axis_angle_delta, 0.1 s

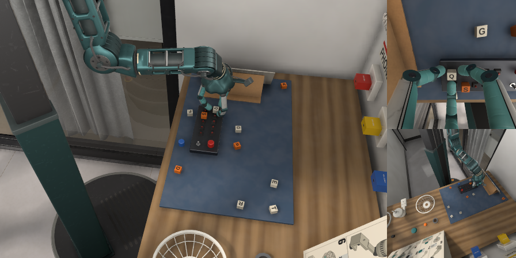R 394 -140 49, 0 0 -100, -95 -32 0, 28, tips 0 -22 152, 20 11 153, -19 11 152. Base. Camera -122 -846 932, 34 57 -75, 85 -53 -1

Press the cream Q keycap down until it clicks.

position: -0.1 0.0 0.8; gripper: 2.8; thumb: 0.0 0.1 0.0; index: 0.0 0.0 0.0; middle: 0.0 0.0 0.0
base: 0.0 0.0 0.0
